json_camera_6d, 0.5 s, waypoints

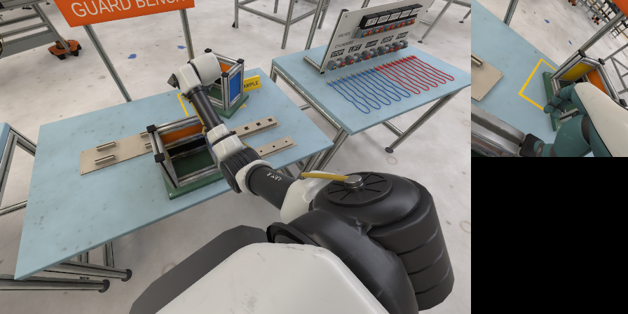R -140 -217 760, 0 57 82, -41 -75 52, 43, tips 15 18 124, 23 76 125, 6 76 126, -10 40 66, -21 39 59. Base. Head -35 55. Camera 766, 0 -57 -82
{"arm": {"position": [-0.140, -0.217, 0.760], "rotation": [-0.914, 0.332, -0.234, -0.406, -0.751, 0.520], "gripper": 0.043, "thumb": [0.015, 0.018, 0.124], "index": [0.023, 0.076, 0.125], "middle": [0.006, 0.076, 0.126], "ring": [-0.010, 0.040, 0.066], "little": [-0.021, 0.039, 0.059]}, "base": [0.000, 0.000, 0.000], "head": [-0.609, 0.959]}

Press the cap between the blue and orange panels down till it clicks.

{"arm": {"position": [-0.140, -0.207, 0.775], "rotation": [-0.914, 0.332, -0.234, -0.406, -0.751, 0.521], "gripper": 0.044, "thumb": [0.015, 0.017, 0.124], "index": [0.023, 0.076, 0.125], "middle": [0.006, 0.076, 0.126], "ring": [-0.010, 0.040, 0.066], "little": [-0.022, 0.039, 0.059]}, "base": [0.000, 0.000, 0.000], "head": [-0.608, 0.959]}
